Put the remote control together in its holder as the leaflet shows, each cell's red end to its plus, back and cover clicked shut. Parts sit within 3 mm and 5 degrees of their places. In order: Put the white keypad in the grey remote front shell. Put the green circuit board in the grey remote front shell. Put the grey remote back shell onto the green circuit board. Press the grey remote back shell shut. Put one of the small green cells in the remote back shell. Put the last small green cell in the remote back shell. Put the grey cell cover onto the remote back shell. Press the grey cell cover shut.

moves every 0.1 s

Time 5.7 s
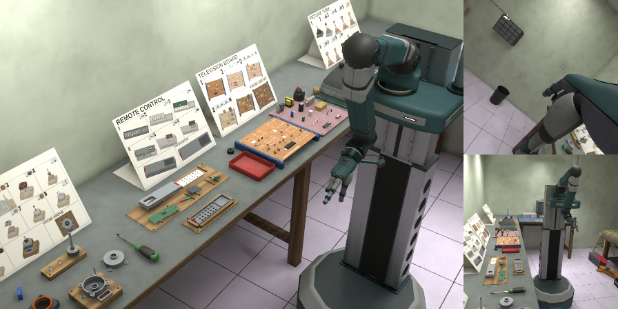C535 R575779589473588461443452433072t515488623i516605624m506543575e586663610

B576500499
B577500499
B576500500
B574500500
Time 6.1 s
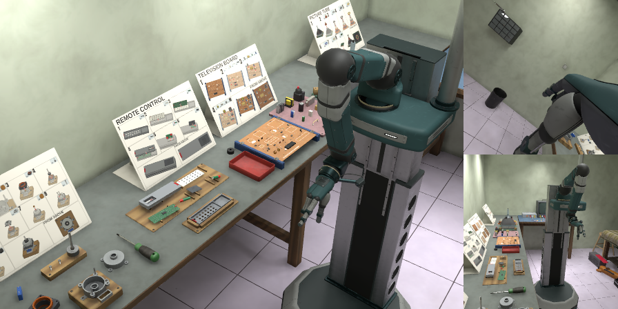C535 R554779564473588461443452433072t515488623i516605624m506543575e566663585

B573500500
B571500499
B568500499
B564500499
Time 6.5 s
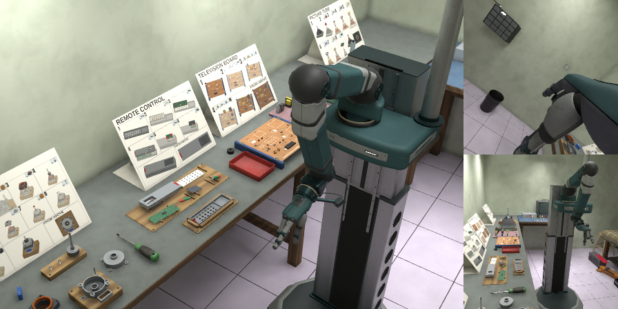C535 R535779542472588461443452433072t515488623i516605624m506543575e546663562

B561500500
B557500500
B552500500
B547500500
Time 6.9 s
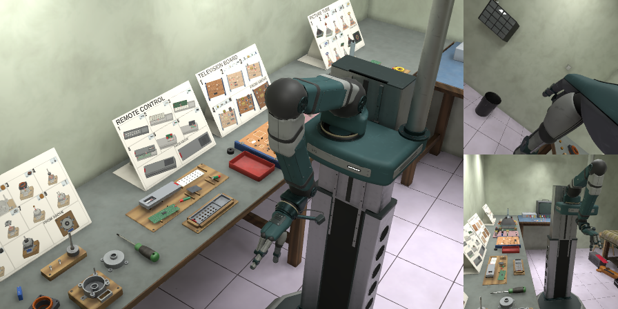C535 R520779524472588461443452433072t515488623i516605624m506543575e530663544

B543500500
B537500499
B531500499
B525500500
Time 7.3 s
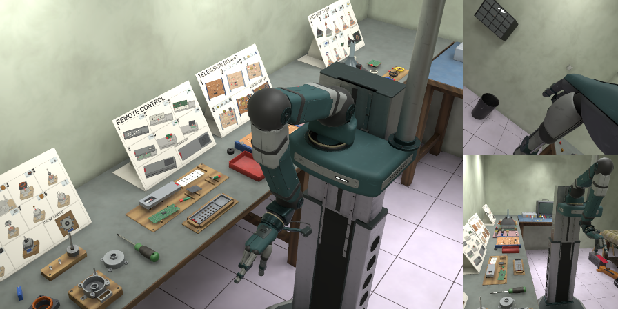C535 R510779513472588461443452433072t515488623i516605624m506543575e520663532

B518500500
B511500500
B506500500
hold
